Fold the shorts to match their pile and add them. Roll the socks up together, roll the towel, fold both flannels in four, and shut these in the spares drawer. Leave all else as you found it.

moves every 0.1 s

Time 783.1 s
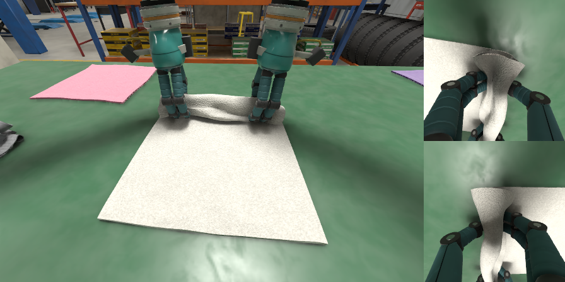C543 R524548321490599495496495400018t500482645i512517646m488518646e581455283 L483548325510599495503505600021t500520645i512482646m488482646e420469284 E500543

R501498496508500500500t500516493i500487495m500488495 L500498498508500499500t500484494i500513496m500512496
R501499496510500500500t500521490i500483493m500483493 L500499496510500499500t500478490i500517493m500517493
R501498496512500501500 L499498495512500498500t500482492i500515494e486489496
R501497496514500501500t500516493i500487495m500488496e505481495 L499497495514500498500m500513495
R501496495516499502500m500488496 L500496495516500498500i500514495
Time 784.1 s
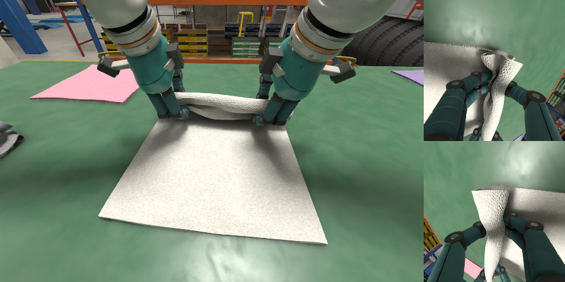C543 R525544315486588546497546411004t500490643i512511644m488511644e589447278 L483544320517588545504454589005t500513644i512490645m488490644e405465279 E500543

R500499490516499502500 L500500490516501497500t500481491i500514494m500512495
R499500490514499501500 L499500490515501498500
R499502491512499501500 L499502491512500499500e496514497
R499502493509499501500t500519490 L500501493509500499500
R500501495 L500501496m500512495
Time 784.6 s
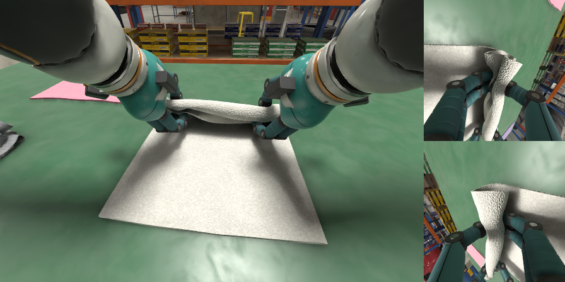C543 R524544311484573566497566425004t500489644i512510645m488510644e593457278 L483544315521573565503433574005t500513644i512491644m488491644e402472277 E500543

R500500498502500500500
R500500500501500500500 L500500500
hold
hold
R500500498498500500500 L500501498498500500500
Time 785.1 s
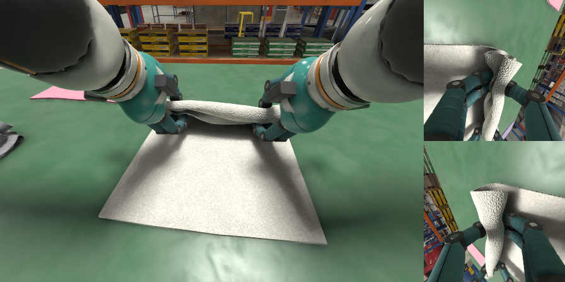C543 R524544310484573567497567426004t500489644i512510645m488510644e593458278 L483544314521573565503433574005t500513644i512491644m488491644e402473277 E500543

R500501495495500500500 L500502495496500500500
R500501494492501499500 L500502495493500500500
R500501495491501499500e496487501 L500502495491499501500
R499501497m500487495 L499500497494499501500i500514494
R500501499498500500500i500486494 L500500499
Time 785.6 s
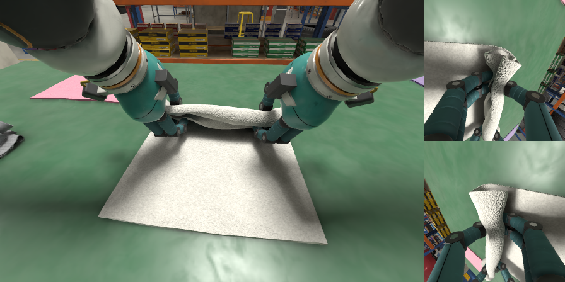C543 R524545308485580558497559419004t500489644i512510645m488510644e592453278 L483545312519580557503442581005t500513644i512491645m488491644e402470277 E500543

hold
R500499500
hold
R500500499t500518491i500487495m500488495 Lt500482491i500513495m500511496
R500501497498501499500t500506496i500498498m500498499 L500500498498500501500t500493496i500502498m500501499
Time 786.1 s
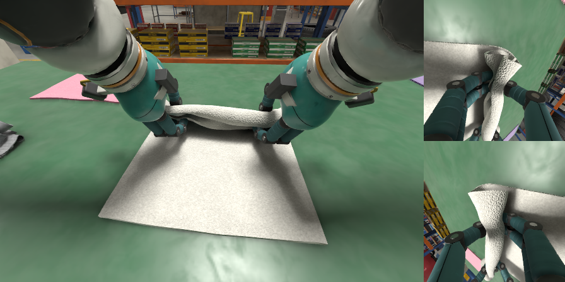C543 R524545307485580557497558418004t500489644i512510645m488510644e592453278 L483545312519580556503442582005t500513644i512491645m488491644e402470277 E500543

R501501496496501498500t500488501i500514502m500514502 L500500496496499502500t500511500i500486501m500485502
R500500496493500499500t500478502i500522502m500522502 L500500496493499502500t500520501i500478501m500477502
R500501495489501499500t500476502i500523502m500523502 L500500495489500501500t500522502i500477502m500477502e504487503
R500500495488501499500t500484501i500515501m500515501 L500500495488500501500t500515501i500485501m500485501
R500500495487500499500t500494500i500506500m500506500e494484499 L500500495488499502500t500506500i500494500m500494500
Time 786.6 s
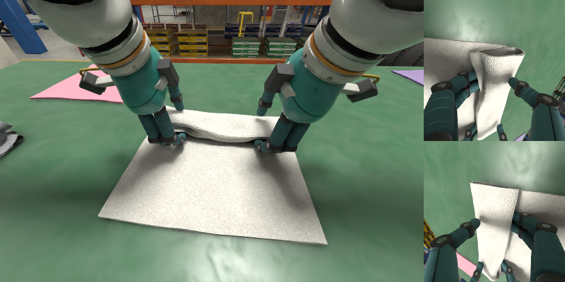C543 R524546304487590543497543410050t500465646i512532647m488533647e590449278 L482546309516589542503457590050t500535645i512468647m488467647e404465279 E500543

R500501495487500499500e493484499 L500500495487499502500t500501500m500499500
R500500495487501499500i500502500e493487500 L501500495487500501500t500499500
R500500495488501499500i500501500e494490501 L500501495488500501500
R500500495489500499500e495492501 L500500495489500502500
R500499495491500499500i500499500e496494500 L500499495490500502500
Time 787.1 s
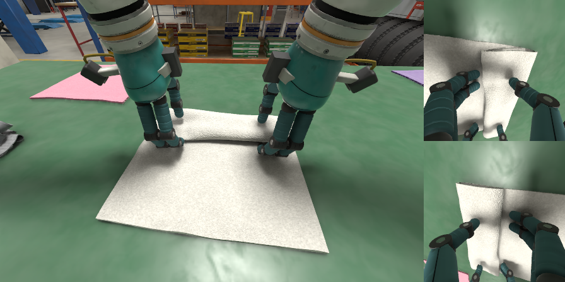C543 R524546301489597521497521402051t500465646i512534647m488533647e587442278 L482546305513597521504479598050t500534645i512467646m488467647e407462280 E500543

R500499495492500499500e496496500 L500500494491500501500
R500500495492500500500e497498500 L500500495493499501500
R499501495493500500500 L500500495493500501500
R500500495494500499500 L500500496494500501500
R500500495494500499500 L500500496495500500500
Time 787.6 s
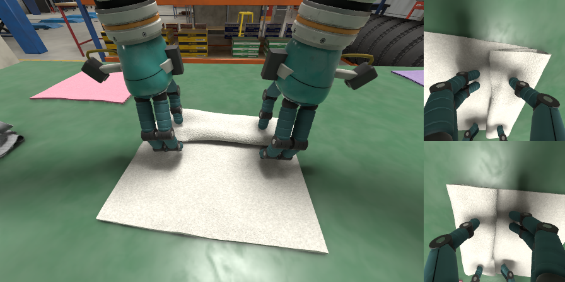C543 R524546298490599508497508400051t500465646i512533647m488533647e585441278 L482546302511599508504492600050t500534645i512467646m488467647e408461281 E500543

R500500496496500500500 L500499496496500500500
R500500497497500500500 L499499497497500501500
R500499498 L500500498
L500500499500500500500
hold
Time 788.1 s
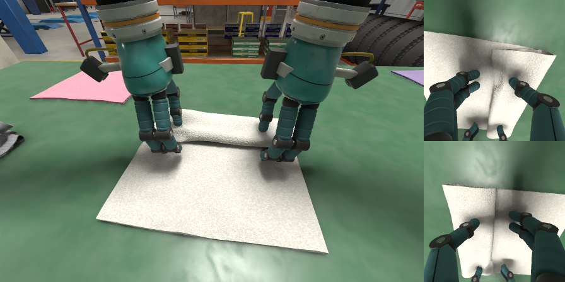C543 R524546296490599505497504400051t500465646i512533647m488533647e585441279 L482546301511599504504496600050t500534645i512467646m488467647e409461281 E500543

L500500500
hold
R500502500502502498500 L500502500502501501500
R498504500506505495500 L500504500506504504500
R498505500509505495500 L500505499509504505500
R499505500508502497500 L499505499508502502500
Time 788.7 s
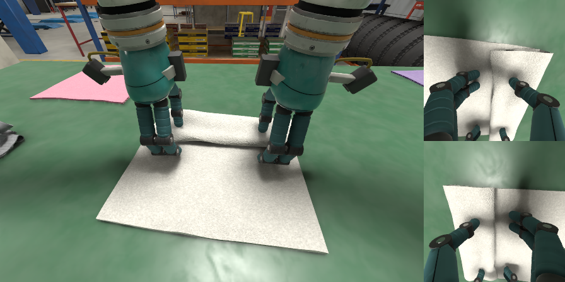C543 R523547297496599513492512401051t500465646i512533647m488533647e581441280 L482547301506599512508488599050t500534645i512467646m488467647e411461281 E500543

R500503499505501499500 L500503499506500500500
Rt500501500
R500501500501500500500
Ri500501500
Li500500501
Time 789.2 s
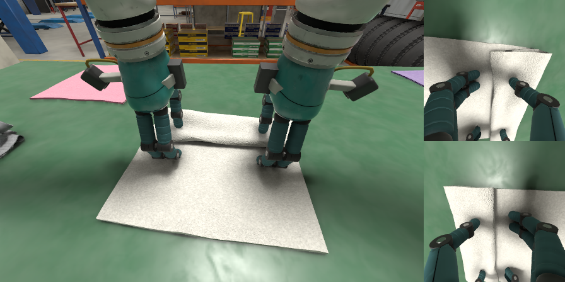C543 R523548297497598518491517402050t500466646i512532647m488533647e580441280 L482548301506598517508483598050t500534645i512467646m488467647e410462281 E500543

R500500500499500500500t500491500i500510500m500508500 L500500499499500500500t500509500i500490501m500492500
R500501498t500480499i500521499m500516500 L500500498t500517500i500479500m500483500
R500501497498500500500t500469498i500533498m500524500 L499500497498500500500t500523500i500467498m500476500
R500501496t500466496i500537496m500527499 L499501496t500523500i500462496m500474500
R500501497498500501500t500477497i500536494m500526498 L499502497498500500500i500466494m500477499
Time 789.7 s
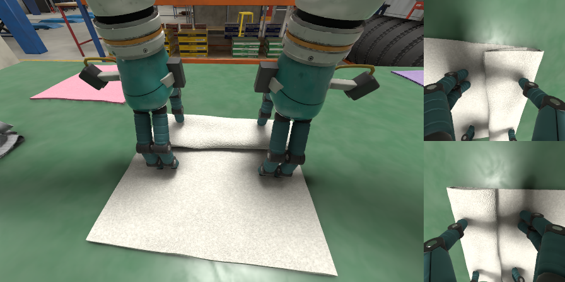C543 R523548296497599515491515401101t500438645i512557646m488554647e580441280 L482548300506599515508485599095t500556646i512441646m488445647e410461281 E500543

R500502496t500493500i500527494m500520497 L499502497t500510500i500475494m500483498
R500502497499500500500t500503502m500513497e497498500 L500502497499500500500m500490498
R500501497i500505498m500506498e496497500 L500501497i500496499
R500500497499500500500t500505502i500498501m500502500e499499500 L499500497499500500500i500510503m500499499
R500500497t500503501i500485505m500498501 L499501496i500516505m500501500
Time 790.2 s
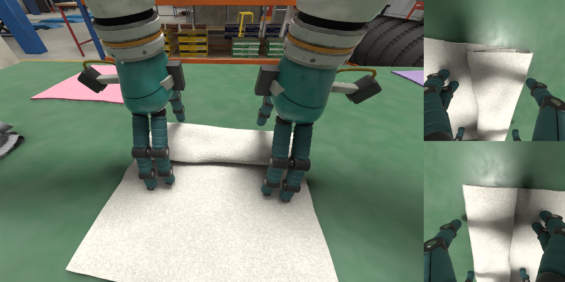C543 R523548294496599512491512401126t500433645i512582641m488574644e580440280 L482548298506599511508488599124t500565646i512420642m488429645e410462281 E500543

R500500498499500500500i500483506m500495502 L500500497499500501500i500516504m500503500
R500500497m500494502 L500500498t500495501i500510504m500507502
R499500497499500500500i500490503m500493502 L500500498499501500500t500485503i500513505m500514504
R499500498i500492502m500493501 L499500497t500478502i500516505m500519504
R500501498 L499501497t500484501m500515503
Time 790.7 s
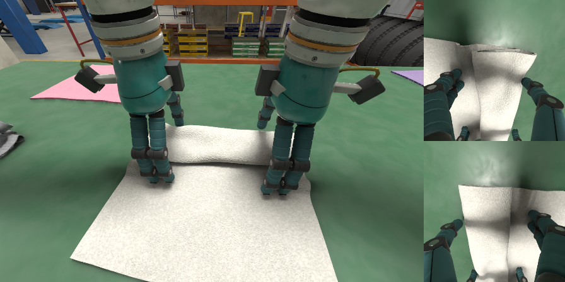C543 R523548292496599510491510401114t500435646i512565647m488567646e580440280 L482548296506599509509490599097t500554648i512438648m488441648e410462281 E500543

R500501497499500500500i500495501 L500501497499500500500i500510502
R500501497 L500502498t500500499i500505500m500502500
R500501497i500498500 L500502498t500504499i500501499m500498499
R500500497499499500500 L500501497500500500500t500505498i500500498m500497498
R500500497i500501500 L499501497m500498498
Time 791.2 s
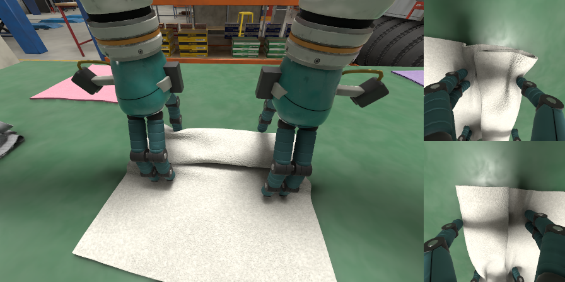C543 R523548290496600508492508401110t500435646i512560647m488563647e580440280 L482548295506600508509492599085t500549647i512445649m488448649e410462281 E500543

R500501497500500500500 L500501497i500500498m500500498
R500501497i500503499 L500501497500500500500
Li500501499
R500500499i500503499 Lm500501500
hold
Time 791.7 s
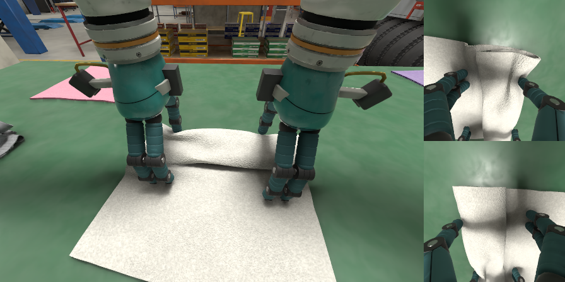C543 R523548289496600508492508401111t500435646i512563646m488563647e580441280 L481548293506600507509492599087t500551646i512446647m488448647e409462281 E500543

Ri500502500
Ri500502500
R500498501 L500498500t500501500
R500495501 L500495500m500499500
R500493500501500500500 L500492500501500500500
R500491499505500500500i500499500 L500491499505500500500t500506500i500498500m500496500
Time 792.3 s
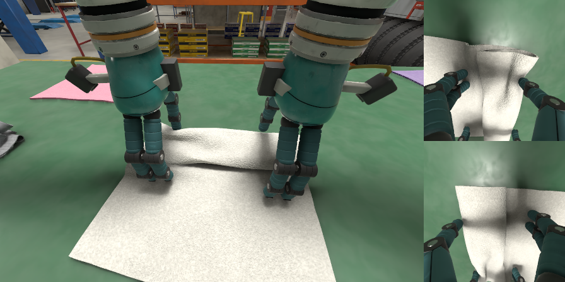C543 R523546289496600509492509401112t500435646i512565646m488563647e581439280 L481546293506600508509492599087t500552646i512446647m488448647e409461281 E500543

R500492499506500500500 L500493499506500499500t500513500i500490500m500488500e499492499
hold
L500499500t500509499
Lt500503499
Lt500502500
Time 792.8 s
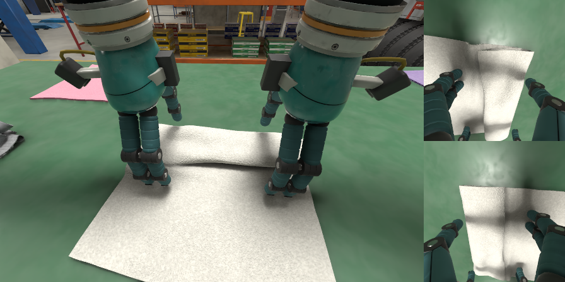C543 R523544289496599514491514401112t500435646i512564646m488563647e581437279 L481544293506599513509486599110t500564646i512437647m488437647e409459281 E500543

Ri500498500m500499500 Lt500499500i500501500
R500500499t500509500i500490500m500491500 L501500499501500500500t500485500i500509500m500508500
R501500498499500500500t500512500i500487500m500488500 L503500496502500500500t500487500i500511500m500511500
R502500498i500487500m500488500 L503500495503500500500i500511500
R501499498501500500500t500507500i500487500m500488500 L502500496503500500500t500496500i500511500m500510500
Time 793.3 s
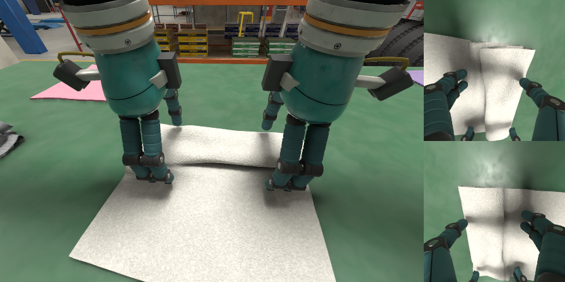C543 R523544289496599513492513401091t500445646i512553646m488553647e581437279 L482544292506598516509483598090t500553646i512446647m488446647e409459281 E500543

R500499497t500504500i500487500m500488500 L500500496502500500500t500497500i500511500m500511500
R499500497502500500500t500504500i500487500m500488500 L499500496502500500500t500496500i500512500m500511500
R499500498t500507500i500488500m500488500 L499500496503500500500t500494500i500512500m500511500
R500500498501500499500t500509500i500488500m500488500 L500500496t500492500i500512500m500511500
R500500498501500499500t500510500i500488500m500488500 L500500497502500499500t500492500i500512500m500512500
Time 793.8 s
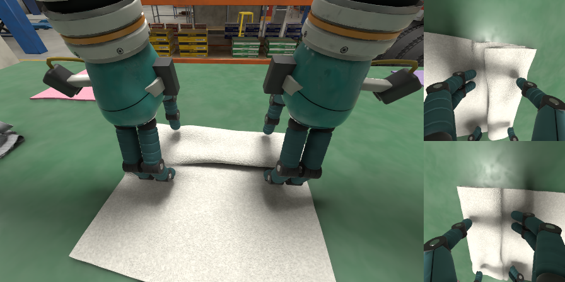C543 R523544287497599516492516402066t500453646i512535646m488536647e581437279 L482544290506598521509479597068t500546646i512463647m488460647e409459281 E500543

R500500498501500500500t500509500i500488500m500488500 L500500496t500492500i500512500m500512500
R500500497t500511500i500489500m500488500 L500500496501500500500t500491500i500512500m500513500
R500500497501500500500t500512500i500495500m500495500 L500500497502499500500t500488500i500507500m500512500
R500501498t500512500i500496500m500495500 L500500497t500488500i500506500m500506500
R500501498501500500500t500513500m500497500e497498500 L500500496502500500500t500488500i500504500m500505500
